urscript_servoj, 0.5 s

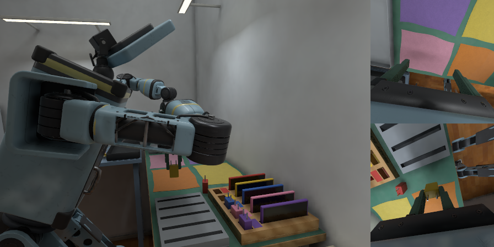R joints 105 20 -82 124 -97 99 19, 342 -33 915, 0 1 -100, -99 11 0, 33. L joints 5 115 20 125 108 -74 42, 387 373 983, 0 0 -100, 0 -100 0, 110. Torso joints 406. Base. Camera 242 -774 1176, 20 97 -13, 98 -20 -3
servoj([1.8341, 0.3469, -1.4324, 2.1647, -1.6939, 1.7249, 0.3382]) # right
rq_move(178) # right
servoj([0.0883, 2.0100, 0.3470, 2.1811, 1.8763, -1.2909, 0.7252]) # left
rq_move(0) # left
set_torso([0.406])
set_base([0.000, 0.000, 0.0000])

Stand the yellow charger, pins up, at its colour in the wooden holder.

servoj([1.8586, 0.3865, -1.4070, 2.1533, -1.6575, 1.7321, 0.1167]) # right
rq_move(187) # right
set_base([0.000, 0.000, -0.0001])
